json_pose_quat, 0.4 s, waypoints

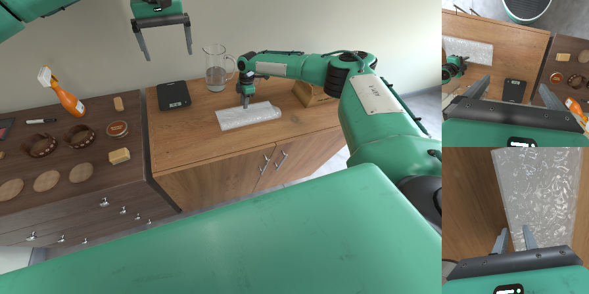R 711 -321 828, -11 0 -99, -99 3 11, 32. L 634 -17 1171, 0 0 -100, 0 100 0, 110. Camera 124 -21 1424, 52 -15 -84, -28 -96 0
{"right": {"position": [0.711, -0.321, 0.828], "rotation": [0.039, 0.695, -0.717, -0.038], "gripper": 0.032}, "left": {"position": [0.634, -0.017, 1.171], "rotation": [0.001, 0.001, -1.000, -0.001], "gripper": 0.110}}

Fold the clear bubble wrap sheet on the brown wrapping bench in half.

{"right": {"position": [0.701, -0.320, 0.870], "rotation": [0.036, 0.695, -0.717, -0.033], "gripper": 0.038}, "left": {"rotation": [0.000, 0.001, -1.000, 0.000]}}
